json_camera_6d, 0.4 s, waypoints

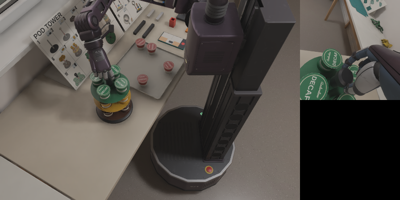R -156 -88 986, 1 55 84, 39 77 -51, 12, tips 2 22 105, 25 55 105, 6 38 59, -8 35 52, -18 34 47. Base. Camera 999, 0 -55 -83
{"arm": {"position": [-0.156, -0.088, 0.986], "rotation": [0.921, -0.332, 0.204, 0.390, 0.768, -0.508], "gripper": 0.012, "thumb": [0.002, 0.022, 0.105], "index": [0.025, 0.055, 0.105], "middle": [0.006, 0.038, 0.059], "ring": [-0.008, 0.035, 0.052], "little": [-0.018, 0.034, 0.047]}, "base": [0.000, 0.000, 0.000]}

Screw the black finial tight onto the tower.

{"arm": {"position": [-0.157, -0.088, 0.987], "rotation": [0.921, -0.331, 0.203, 0.389, 0.769, -0.508], "gripper": 0.002, "thumb": [0.017, 0.036, 0.100], "index": [0.015, 0.041, 0.100], "middle": [0.006, 0.038, 0.059], "ring": [-0.009, 0.035, 0.051], "little": [-0.018, 0.034, 0.047]}, "base": [0.000, 0.000, 0.000]}
